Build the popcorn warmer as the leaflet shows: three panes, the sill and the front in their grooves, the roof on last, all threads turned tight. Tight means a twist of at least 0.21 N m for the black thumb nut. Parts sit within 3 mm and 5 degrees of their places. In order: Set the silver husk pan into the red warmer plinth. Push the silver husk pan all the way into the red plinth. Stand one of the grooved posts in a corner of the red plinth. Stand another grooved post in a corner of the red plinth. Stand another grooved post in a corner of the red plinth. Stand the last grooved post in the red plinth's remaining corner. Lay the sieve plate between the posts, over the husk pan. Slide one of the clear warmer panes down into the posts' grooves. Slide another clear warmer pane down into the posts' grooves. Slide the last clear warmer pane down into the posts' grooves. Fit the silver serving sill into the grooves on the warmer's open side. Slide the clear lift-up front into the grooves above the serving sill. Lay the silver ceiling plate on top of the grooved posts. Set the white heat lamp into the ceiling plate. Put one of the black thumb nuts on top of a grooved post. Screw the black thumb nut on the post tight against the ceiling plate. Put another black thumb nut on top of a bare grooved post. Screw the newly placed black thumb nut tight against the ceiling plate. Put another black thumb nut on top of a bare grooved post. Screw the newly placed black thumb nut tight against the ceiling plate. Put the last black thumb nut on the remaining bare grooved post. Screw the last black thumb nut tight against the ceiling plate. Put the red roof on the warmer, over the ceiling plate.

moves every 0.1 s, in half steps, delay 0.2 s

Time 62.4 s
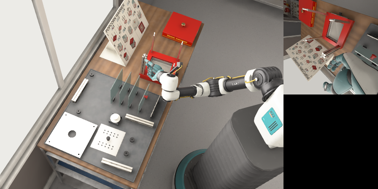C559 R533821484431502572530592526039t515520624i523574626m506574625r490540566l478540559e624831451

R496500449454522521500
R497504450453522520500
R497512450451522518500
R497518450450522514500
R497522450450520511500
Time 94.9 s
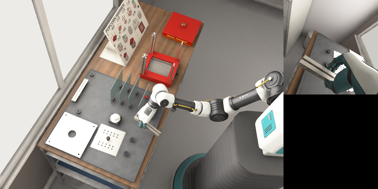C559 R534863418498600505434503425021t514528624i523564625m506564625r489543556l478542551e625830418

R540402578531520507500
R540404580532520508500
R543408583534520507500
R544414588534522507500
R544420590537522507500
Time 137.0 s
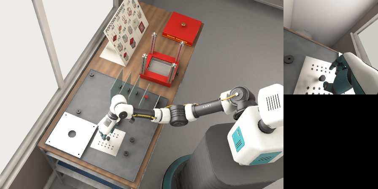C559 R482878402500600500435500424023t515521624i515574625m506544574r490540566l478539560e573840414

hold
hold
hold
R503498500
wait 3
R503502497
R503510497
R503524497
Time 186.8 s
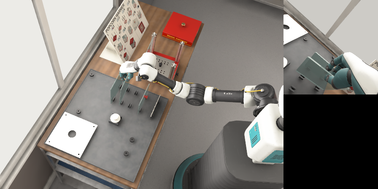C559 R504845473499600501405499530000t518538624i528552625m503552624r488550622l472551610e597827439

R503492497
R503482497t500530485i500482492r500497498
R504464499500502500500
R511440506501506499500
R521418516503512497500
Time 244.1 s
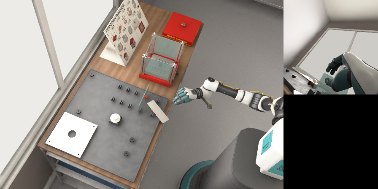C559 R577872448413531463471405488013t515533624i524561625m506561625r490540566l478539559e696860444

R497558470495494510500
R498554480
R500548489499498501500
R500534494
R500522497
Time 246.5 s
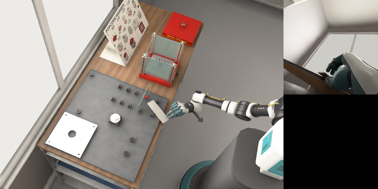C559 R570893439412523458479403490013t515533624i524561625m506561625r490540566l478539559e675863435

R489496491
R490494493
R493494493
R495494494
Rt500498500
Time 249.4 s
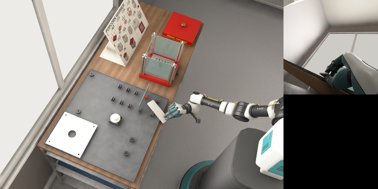C559 R567892437412523458479403490000t515538624i525552625m505552624r491540558l479540552e672863434

R497484494513500482500
R499480493516500476500r500502499l500501499
R499478493518500472500
R497478494518500472500
R496480496519500474500
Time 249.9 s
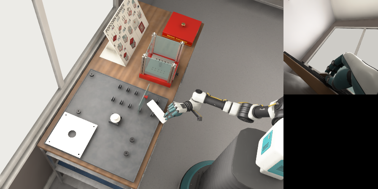C559 R566890436418543462463410479000t515538624i525552625m505552624r490542556l478542551e682865433

R495482494519498474500
R495482494518498472500
R493482496518500472500
R493484496519500474500
R493486493519500474500
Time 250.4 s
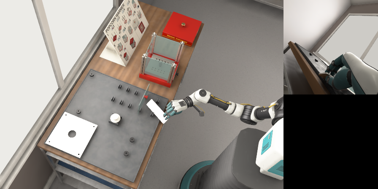C559 R565887436432567470443426465000t515538624i524551625m505552624r490543556l478542551e683867430

R492486491521500472500m500492495
R490488493518500472500
R490488493518500472500
R493490493518498472500
R492490491519498474500
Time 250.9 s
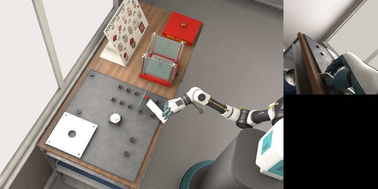C559 R564885435451585482427449455000t514538624i524551625m506552624r490543556l478542551e674867422

R490490493519500474500
R489492491519500471500
R489492491519498471500
R490494490519498474500
R492494491518500475500
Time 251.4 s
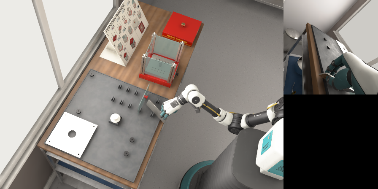C559 R562884434474597496418476447000t514538624i524551625m506552624r490543556l478542551e659864414

R492496491516500474500
R492496491516498474500
R492496491515498478500
R496496493512500486500
R499496496507500493500
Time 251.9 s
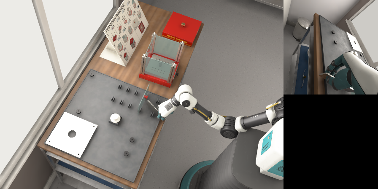C559 R560884433496599511417503445000t514538624i524551625m506552624r490543556l478542551e645858406

R500496497503500497500
hold
hold
R500498497t501509497i498495498m500495498
Rt501500500i500500501m500499500
Rt500498500i500502500m500502500
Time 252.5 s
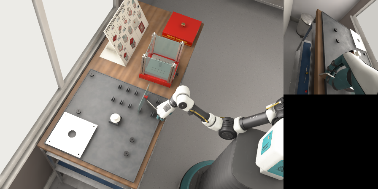C559 R560884433500599514417507445000t514538624i524551625m506553624r490543556l478542551e643857405

Rt500496500i500504500m500504500
Rt500496500i500505500m500505500
Ri500504500
Rt500499500i500505500m500503500r500498503l500499501
Ri500504500m500503501r500498506l501498505
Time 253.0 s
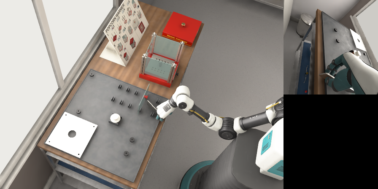C559 R560884433500599514417507445010t514533624i524556625m506558624r490543556l478542551e643857405

Rt501500500i500504500r500499505l500498504
Rr500499503l501498504
Rm500501500r500500502l500499504
Rr500500502
R499496501497498500500i499500500r500500502l500501503
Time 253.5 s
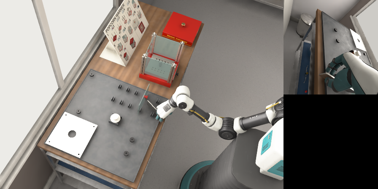C559 R560884433500599514417507445013t515532624i524561625m506560625r490540562l479539556e643857405

R498496507494494500500r500500502l501500502
R495498513491490503500r500500502
R494500517489488502500r500500502
R491500520490490501500
R487496521492494500500
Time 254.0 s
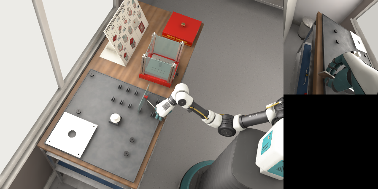C559 R559884435498600508420503440014t515532624i523561625m506561625r490541565l479539560e643856411

R484498521493496498500
R482496522493498498500
R482498522494500497500
R482498522496502496500
R482498519497500497500
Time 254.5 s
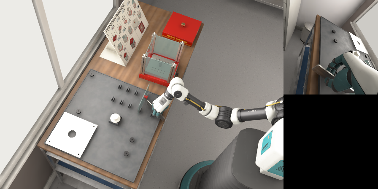C559 R554884441500600501422500437014t515532624i523561625m506561625r490541566l479539560e639850420

R482496519496500498500
R487496515
R494496508499500499500
hold
R500496497
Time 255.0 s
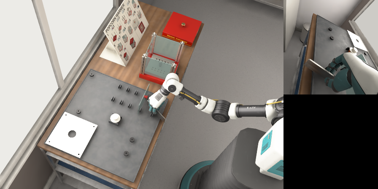C559 R551885446502600497422500437014t515532624i523561625m506561625r490541566l479539560e634844425

R500496497
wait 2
Rt500504500i500496500m500495500
hold
Rt500504500i500495500m500495500
Rt500504500i500495500m500495500
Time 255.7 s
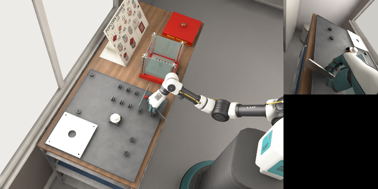C559 R550885446502600498422500437010t515534624i523559625m506559625r490541566l479539560e634844425

Ri500495500m500495500
Rt500504500i500495500m500495500
Rt500504499i500499499m500499499
Rt501512496i499496498m500496497r500500498l500500498
Rt502519492i498493496m499493495r500500497l500500497
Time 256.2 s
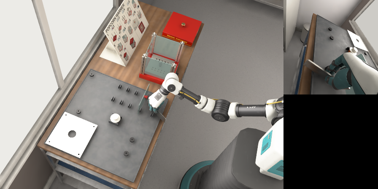C559 R550884446502600498422500437002t515537625i524553626m506553626r490541566l479539560e634844425

Rt502519492i498491496m499491495l501500497
Ri498490496m499490495r500500497l501500497
R501488499r500500497
R501478499l500500497
R500464497r500500497
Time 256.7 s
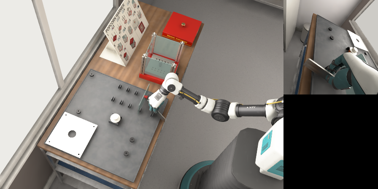C559 R550885446503600498422500437000t515540624i524553625m506553625r490540562l479539556e634844425

R502454496
R502452496t502518493r499501497l500501498
R501458499
R501474499
R501486499
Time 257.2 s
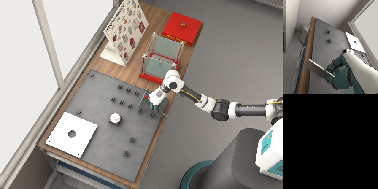C559 R550876446502600498422500437000t515539624i524553625m507553625r490541558l479539553e633842426

Rr500501499l500501499
R500494497
hold
hold
Rr500501499l500501499
hold
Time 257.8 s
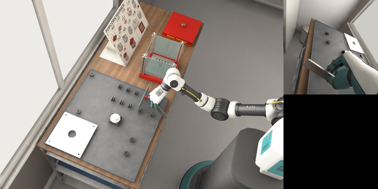C559 R550873446502600498422500437000t515539624i524553625m507553625r490542556l478542551e632842426

R501496499500502500500
R501490499500506500500
R503484500500510500500
R503472503500520500500
R503462506500530500500
R500450508500536500500
R498442510500536500500
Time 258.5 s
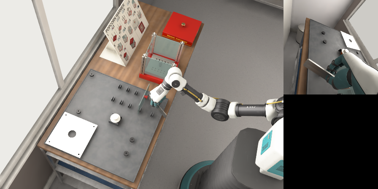C559 R550869447502600497414500449000t515539624i524553625m507553625r490543556l478542550e634844425

R494430514501532501500
R492422521501526501500
R495418535501518504500
R500418550503514506500
R508418564501516507500
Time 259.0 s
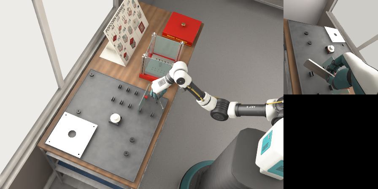C559 R549851453500600497404499473000t515539624i524553625m507553625r490543556l478542550e631840427

R516422573501518510500
R525428579502520511500
R532432580502522511500
R539438579501522513500
R543442580502522514500
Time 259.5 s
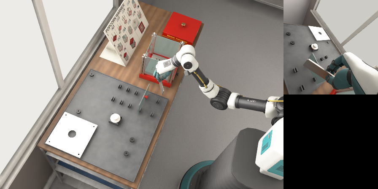C559 R553833473491600499401491489000t515539624i524553625m507553625r490543556l478542550e633833440

R550452582502524514500
R556462579501524513500
R563474581501524513500
R564482580502524514500t503518492
R568492581502526514500
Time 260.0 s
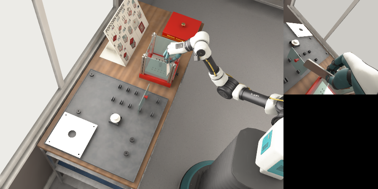C559 R566822495479598503403479510000t515539624i524553625m507553625r490543556l478542550e648832456

R569500576502526514500
R563510567502522511500
R554516557503518509500
R537518539501514507500
R523518522501508504500
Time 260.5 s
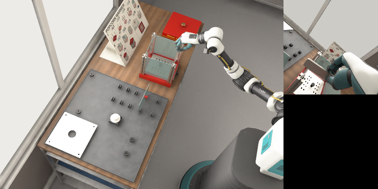C559 R582824515470595511410468529000t516539623i524553625m507553625r490543556l478542550e673832469

R511514509500504503500
R503508500
hold
hold
R503496497
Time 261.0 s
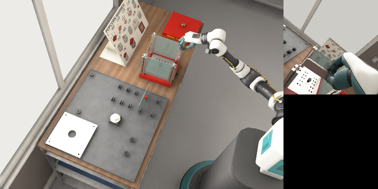C559 R585827518468594512412466533000t516539623i524553625m507553625r490543556l478542550e680833470

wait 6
R502494496
hold
hold
hold
R499500499503498500500
R497506500
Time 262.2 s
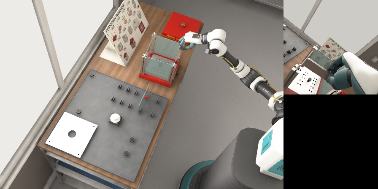C559 R585827518468594512412466533000t516539623i524553625m507553625r490543556l478542550e680832470

R497516500500498500500
R499520499500498500500
R500518497500498500500
R500510497
hold
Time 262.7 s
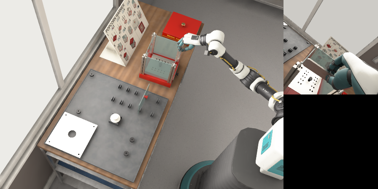C559 R584832519468594512411466531000t516539623i524553625m507553625r490543556l478542550e681834469

R502498496
hold
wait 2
R501494499
hold
R501498499
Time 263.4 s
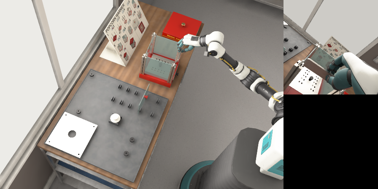C559 R584833519468594512411466531000t516539623i524553625m507553625r490543556l478542550e681834469

R501502499
R502502496
R502502496
hold
R504498496
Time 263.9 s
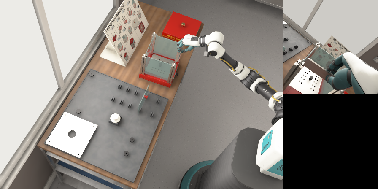C559 R584834519468594512411466531000t516539623i524553625m507553625r490543556l478542550e681835469

R506498495
hold
R501496499497500494500
R497496500495500489500
R492498500493500481500t503518493i497489495
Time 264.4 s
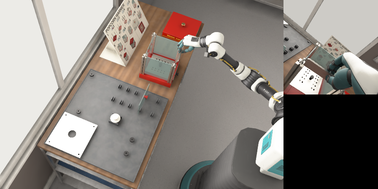C559 R585835519469594511411467531000t516539623i524553625m507553625r490543556l478542550e681835469

R489500502492500477500
R486500502491500473500
R486502502491500470500
R492500500495500480500
hold
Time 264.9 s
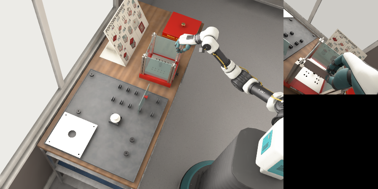C559 R582836519490599504406489533000t516539624i524553625m507552625r490543556l478542550e661831465

hold
hold
hold
R499500496
R499510496499500499500
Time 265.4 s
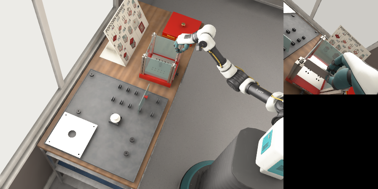C559 R582836520493600503406492533000t516539624i524552625m507552625r490543556l478542550e659830465

R502526496499502496500i497490496
R502542496
R500560497
R500574497
R502580496
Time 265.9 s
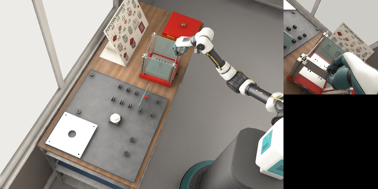C559 R582846519495600502406494534000t516539624i524553625m507552625r490543556l478542550e660834463

R502584496
R502582496
R502578496
R503564497
R501548499501500499500
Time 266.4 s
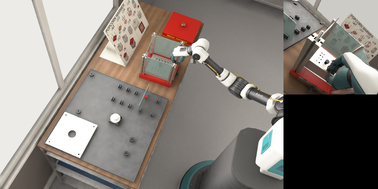C559 R582868519495600502406494534000t516539624i524553625m507552625r490543556l478542550e664841459

R500526497
R502510496
R503500497
hold
hold
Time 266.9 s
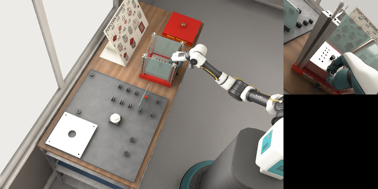C559 R582876519495600503406495534000t516539624i524553625m507552625r490543556l478542550e664843457

R500496497t501509497i499495498m499495498
Rt500499500i500499500m500499500
Rt500498500i500502500m500502500
Rt500496500i500504500m500504500
Rt500492500i500511500m500512500r500499502l500499501
Rt500491500r500498506l501498505
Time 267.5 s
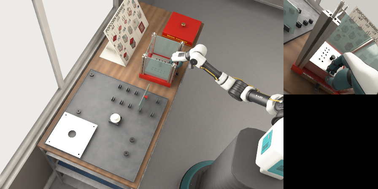C559 R582876519496600503406495534004t516536624i524555625m507555625r490543556l478542550e664843457

Rt500495500m500507500r500499505l501499504
Rr500499503l501498504
Rt499501500r500499505l500499504
Rr500499505l500499504
hold
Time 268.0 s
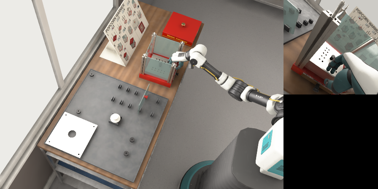C559 R582876519495600503406495534021t516529624i524564625m507564625r490540562l478539556e664843457

Rl501500502
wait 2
R503488497
R503476497
R501454499
R500432497
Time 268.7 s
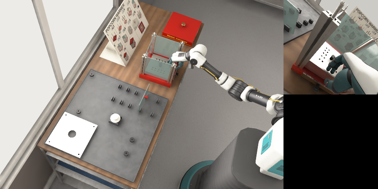C559 R582875519495600503406495534020t515529624i524564625m507564625r490540566l479539560e664843457

R500408497t500499500i499501500m500501500
R502390496
R500378494i500501500
R496380490
R484390477
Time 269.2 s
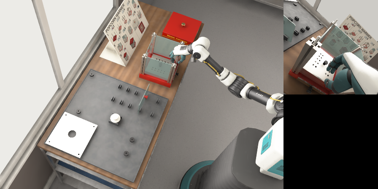C559 R582854519495600503406495534022t515529624i523565625m507565625r490540566l479539560e661836462

R469410458
R451436436499502499500
R434460419
R426482407499502499500
R424496404500504500500
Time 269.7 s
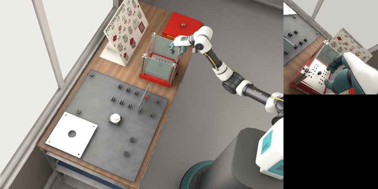C559 R574832509496600502406495535022t515528624i524565625m507565625r490540566l479539560e645830456

R425508406500504500500
R424520404
R426530407499502499500
R429540410
R430548412500502500500
